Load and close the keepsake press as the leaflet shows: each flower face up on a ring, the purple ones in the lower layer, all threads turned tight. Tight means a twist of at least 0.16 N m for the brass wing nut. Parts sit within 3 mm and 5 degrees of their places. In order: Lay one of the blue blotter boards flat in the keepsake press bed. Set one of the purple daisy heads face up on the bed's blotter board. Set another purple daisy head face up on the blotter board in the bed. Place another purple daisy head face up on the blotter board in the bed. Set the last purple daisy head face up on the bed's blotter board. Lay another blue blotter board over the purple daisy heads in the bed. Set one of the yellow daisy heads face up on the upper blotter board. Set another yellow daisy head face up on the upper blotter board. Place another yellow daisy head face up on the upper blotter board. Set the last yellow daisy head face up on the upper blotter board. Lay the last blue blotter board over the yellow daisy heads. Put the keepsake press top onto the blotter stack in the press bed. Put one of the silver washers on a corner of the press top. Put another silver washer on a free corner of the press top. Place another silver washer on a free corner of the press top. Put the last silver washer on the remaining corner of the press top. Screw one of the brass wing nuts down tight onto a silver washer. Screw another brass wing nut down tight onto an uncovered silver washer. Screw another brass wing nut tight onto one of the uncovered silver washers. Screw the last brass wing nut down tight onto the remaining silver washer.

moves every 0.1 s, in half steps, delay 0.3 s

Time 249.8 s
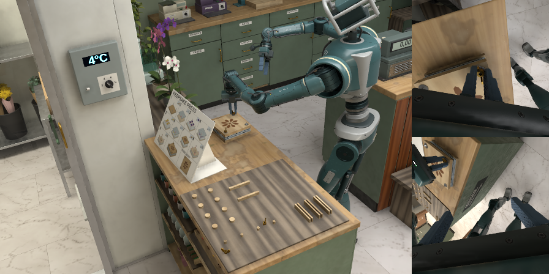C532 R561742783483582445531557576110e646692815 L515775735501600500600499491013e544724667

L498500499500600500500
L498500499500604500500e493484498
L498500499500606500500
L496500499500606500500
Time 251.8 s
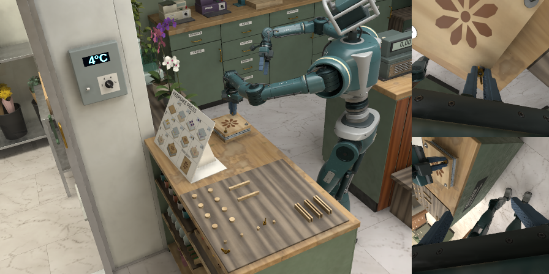C532 R561742783483582445531557576110e646692815 L515776735500600499431500573012e540713666

L500500500500606500500
L500500500500606500500
L500498500500606500500
L500498500500606500500
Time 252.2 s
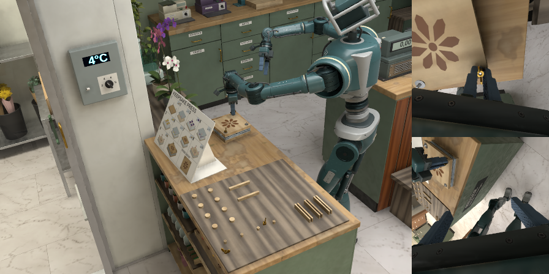C532 R561742783483582445531557576110e646692815 L515776735500600500506500600012e540712665

L499498498500598500500
L499498498500562500500
hold
hold
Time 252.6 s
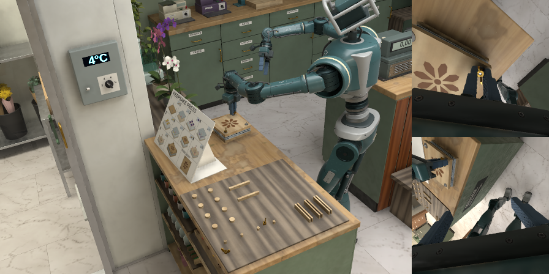C532 R561742783483582445531557576110e646692815 L515776735500600500576500565012e540711666

L499498498500500500500
hold
L499498498500498500531
L499498498500488500500
L499498498500474500500e498494501
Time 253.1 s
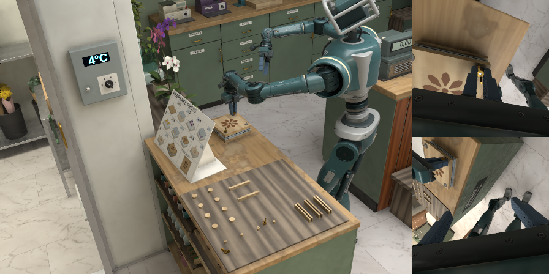C532 R561742783483582445531557576110e646692815 L515776735500600500587500550012e540711665

L499498498500450500500
L499498498500428500500
L500502500500412500500
L500502500500398500500
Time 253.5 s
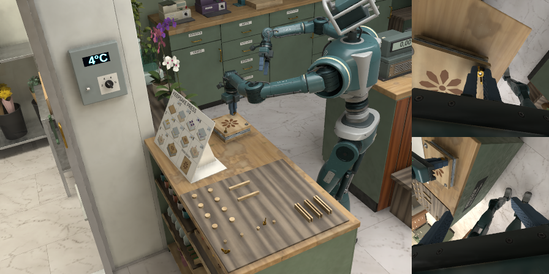C532 R561742783483582445531557576110e646692815 L515776735500600500578500562016e539710665

L500500500500392500500e501502502
L501500502500392500500
L501500502500392500500
L502500499500392500500
